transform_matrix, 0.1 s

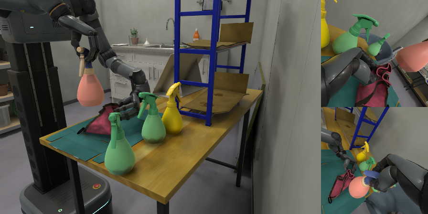R 490 -77 317, -3 1 -100, 79 61 -1, 11, tips 16 29 123, 24 58 125, 6 56 124, -13 52 120. L 497 19 95, -27 -93 -23, -96 25 11, 2, tips 14 -28 123, 23 -47 124, 6 -48 125, -12 -45 120. Base. Camera 1148 -534 413, -58 75 -34, 79 61 -1
right matrix: -0.609 0.793 -0.025 0.490 0.793 0.609 0.015 -0.077 0.027 -0.011 -1.000 0.317; gripper: 0.011; thumb: 0.016 0.029 0.123; index: 0.024 0.058 0.125; middle: 0.006 0.056 0.124; ring: -0.013 0.052 0.120
left matrix: 0.046 -0.962 -0.269 0.497 -0.255 0.249 -0.934 0.019 0.966 0.112 -0.234 0.095; gripper: 0.002; thumb: 0.014 -0.028 0.123; index: 0.023 -0.047 0.124; middle: 0.006 -0.048 0.125; ring: -0.012 -0.045 0.120
base: 0.000 0.000 0.000

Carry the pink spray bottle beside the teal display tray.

right matrix: -0.787 0.615 -0.053 0.489 0.614 0.789 0.033 -0.077 0.062 -0.007 -0.998 0.301; gripper: 0.000; thumb: 0.021 0.065 0.108; index: 0.023 0.036 0.115; middle: 0.006 0.048 0.121; ring: -0.013 0.048 0.118
left matrix: 0.030 -0.964 -0.265 0.499 -0.289 0.246 -0.925 0.018 0.957 0.104 -0.271 0.101; gripper: 0.000; thumb: 0.018 -0.045 0.118; index: 0.022 -0.038 0.120; middle: 0.006 -0.042 0.122; ring: -0.012 -0.045 0.119
